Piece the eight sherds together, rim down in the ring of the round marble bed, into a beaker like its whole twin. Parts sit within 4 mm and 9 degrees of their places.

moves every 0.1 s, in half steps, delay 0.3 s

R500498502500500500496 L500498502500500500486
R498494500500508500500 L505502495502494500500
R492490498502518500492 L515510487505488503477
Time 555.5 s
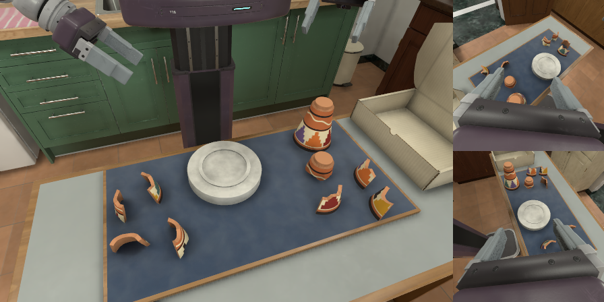C547 R455572376576565496508484402094e418468393 L554562394464564432414505551094e561459442

R479494495506534501500 L531530473511480505500
R464502489508552502492 L547556458515472508487
R448518485508562500500 L555574450515468508500
R438530485510566500496 L558584446515468508488
R432542485511568498500 L558588446513470507500
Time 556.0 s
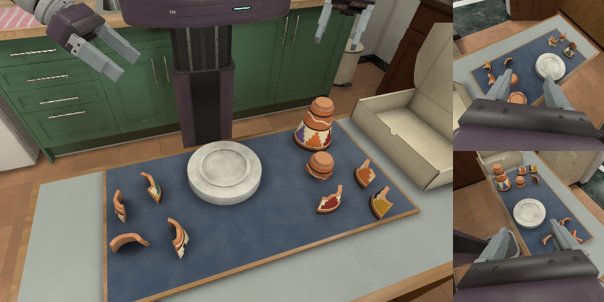C547 R450572375572566479483488402074e415466398 L560569388470568433408498539051e565463436

R431548487511570498500 L556588446513472507491
R438546491509566498500 L556588448511472507500
R448542494507558498500 L555590450510470509500
R464532495506544499500 L553590451510470509500
R480522497504532499500 L553592451510472509500
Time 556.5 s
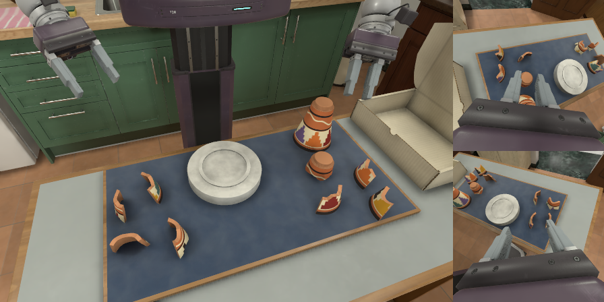C547 R435581371552568449433496426070e406472402 L574591374480573435402487515030e575478422

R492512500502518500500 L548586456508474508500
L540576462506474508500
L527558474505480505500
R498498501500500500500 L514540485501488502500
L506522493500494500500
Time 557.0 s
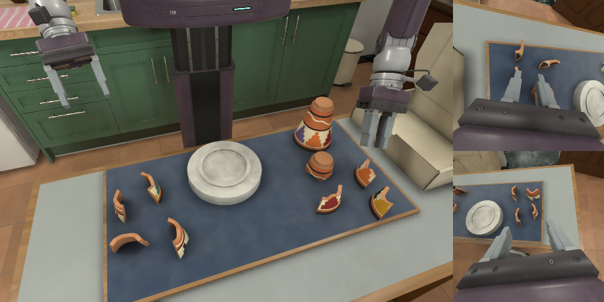C547 R428588370536570438413500450070e402480402 L588617359489578438404476487030e583505407

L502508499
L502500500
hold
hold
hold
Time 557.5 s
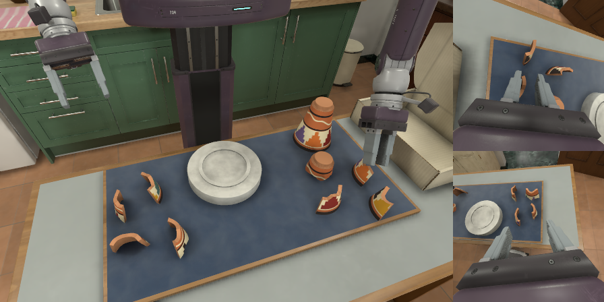C547 R428588369536570438413500450070e402479402 L590623357491578438405475482030e584511405

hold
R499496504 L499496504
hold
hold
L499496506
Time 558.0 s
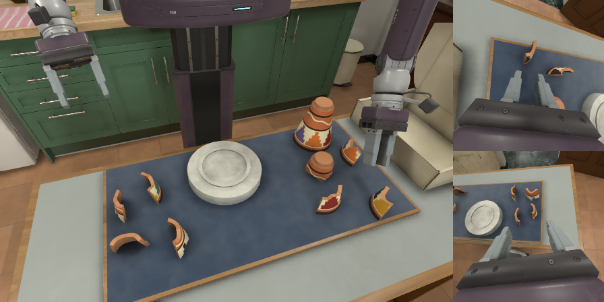C547 R428588369536570438413500450070e402479402 L590623357491578438405475482030e584511405

L498486516500506500500
L496474532500512502500
L493472564500520502500
R501498504 L489480594500528502500
L488496600500530502500
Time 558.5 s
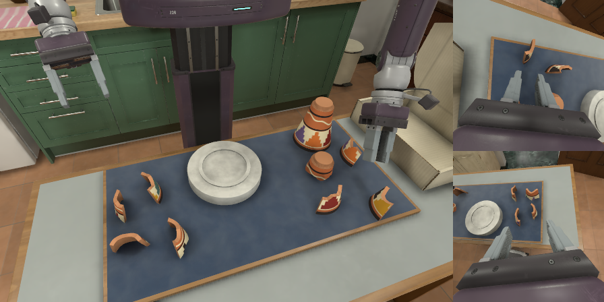C547 R428588369536570438413500450070e402479402 L590620360489578439404475486030e585508407

L489512588500528502500
L490524557500520500500
L493528527500512500500
R498500500 L493518511502506500500
L497506503
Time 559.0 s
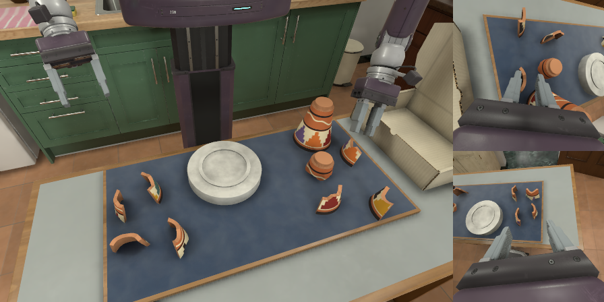C547 R428588370536570438413500450070e402479403 L588621382475578442404475508030e594508420

hold
L500498502
L500500502
L498514500
L497528495
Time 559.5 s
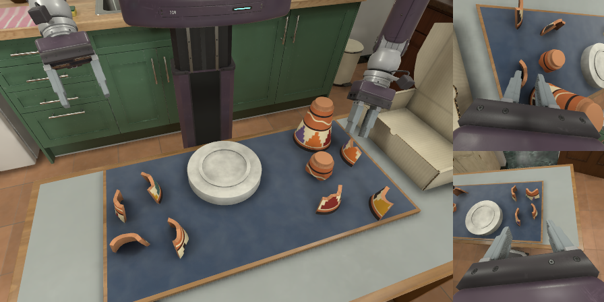C547 R428588370536570438413500450070e402479402 L587623383473578444404474511030e595510421

L496536493
L494540490
L493536488
L493528488
L496514493
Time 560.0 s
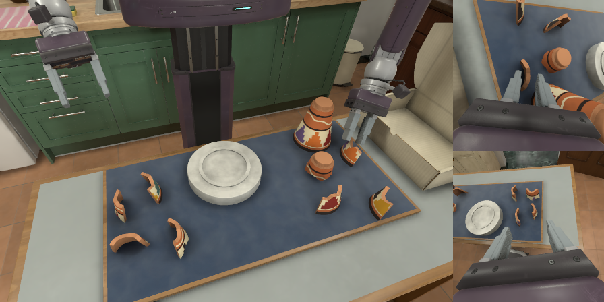C547 R428588370536570438413500450070e402479402 L586631381473578444404474511030e595518419

hold
hold
hold
hold
L500498502498502500470
hold
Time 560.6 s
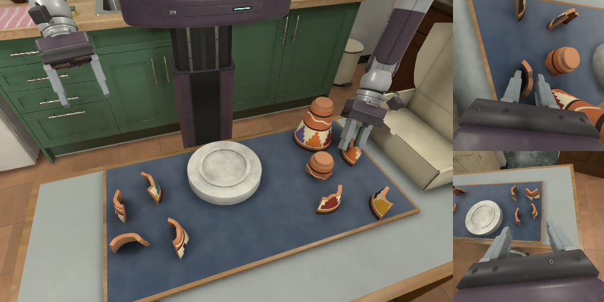C547 R428588370536570438413500450070e402479402 L585635379473578444404474511030e594522417

L500498502500500500500
hold
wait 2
L500480502
L498460501500502500500
L488444499499516496500
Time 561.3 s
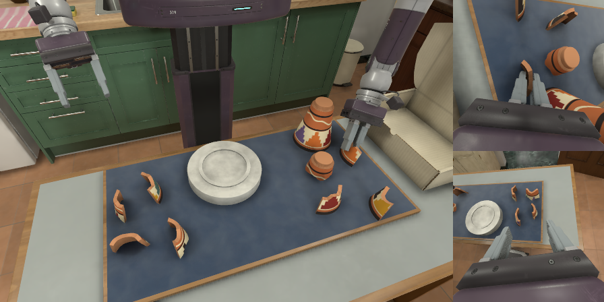C547 R428588370536570438413500450070e402479402 L585635379473578444404475511013e595522417

L476434498496534493500
L466442498492552490500
L459458498493564488500
L455470497495570486500
L457474498496570485500
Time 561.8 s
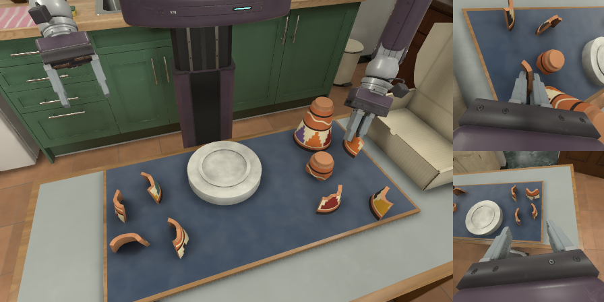C547 R428588370536570438413500450070e402479402 L583624379469578446405478523013e593511416

L455480499496570485500
L455484499496570485500
L459486500496570485500
L459488500497570485500
L461490501497570485500
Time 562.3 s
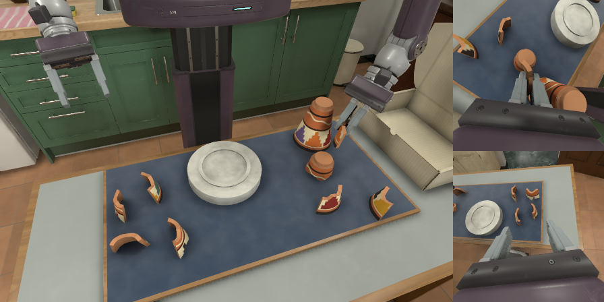C547 R428588370536570438413500450070e402479402 L571616378452583470439494579013e584501407

L461490501497570485500
L463492499499568487500
L465492500499568485500
L467494498497568485500
L467494498497570485500
